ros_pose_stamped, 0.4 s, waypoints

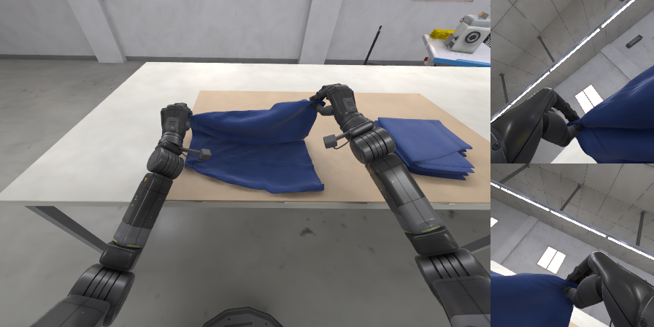R 662 -286 211, 88 24 -42, 42 3 91, 0, tips 17 33 124, 22 48 125, 4 48 126, -13 47 122, -27 49 109. L 722 120 144, 91 -10 -40, -40 4 -92, 1, tips 15 -32 123, 21 -48 125, 8 -48 126, -12 -47 122, -28 -49 109. Base. Head -6 38. Camera 148 -10 480, 69 -8 -72, -10 -99 1
right_pose: {position: {x: 0.6624, y: -0.2863, z: 0.2107}, orientation: {x: 0.540, y: 0.646, z: 0.443, w: 0.309}}
right_gripper: {position: 0.0000}
right_thumb: {thumb_x: 0.0167, thumb_y: 0.0333, thumb_z: 0.1239}
right_index: {index_x: 0.0221, index_y: 0.0481, index_z: 0.1250}
right_middle: {middle_x: 0.0037, middle_y: 0.0477, middle_z: 0.1261}
right_ring: {ring_x: -0.0126, ring_y: 0.0471, ring_z: 0.1220}
right_little: {little_x: -0.0271, little_y: 0.0490, little_z: 0.1094}
left_pose: {position: {x: 0.7217, y: 0.1197, z: 0.1442}, orientation: {x: -0.559, y: 0.623, z: -0.408, w: 0.365}}
left_gripper: {position: 0.0011}
left_thumb: {thumb_x: 0.0146, thumb_y: -0.0318, thumb_z: 0.1235}
left_index: {index_x: 0.0211, index_y: -0.0476, index_z: 0.1248}
left_middle: {middle_x: 0.0080, middle_y: -0.0480, middle_z: 0.1259}
left_ring: {ring_x: -0.0125, ring_y: -0.0468, ring_z: 0.1220}
left_little: {little_x: -0.0276, little_y: -0.0493, little_z: 0.1091}
base: {forward: 0.0000, left: 0.0000, turn_left: 0.000}
head: {pan: -0.106, tilt: 0.664}

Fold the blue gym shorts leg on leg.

right_pose: {position: {x: 0.6162, y: -0.2821, z: 0.1784}, orientation: {x: 0.538, y: 0.648, z: 0.444, w: 0.306}}
right_thumb: {thumb_x: 0.0193, thumb_y: 0.0650, thumb_z: 0.1098}
right_index: {index_x: 0.0183, index_y: 0.0302, index_z: 0.1162}
right_middle: {middle_x: 0.0055, middle_y: 0.0375, middle_z: 0.1204}
right_little: {little_x: -0.0270, little_y: 0.0490, little_z: 0.1094}
left_pose: {position: {x: 0.6900, y: 0.1227, z: 0.1246}, orientation: {x: -0.556, y: 0.618, z: -0.415, w: 0.370}}
left_gripper: {position: 0.0000}
left_thumb: {thumb_x: 0.0187, thumb_y: -0.0609, thumb_z: 0.1114}
left_index: {index_x: 0.0187, index_y: -0.0295, index_z: 0.1156}
left_middle: {middle_x: 0.0049, middle_y: -0.0379, middle_z: 0.1201}
left_little: {little_x: -0.0279, little_y: -0.0498, little_z: 0.1091}
base: {forward: 0.0005, left: -0.0001, turn_left: 0.000}
head: {pan: -0.098, tilt: 0.663}
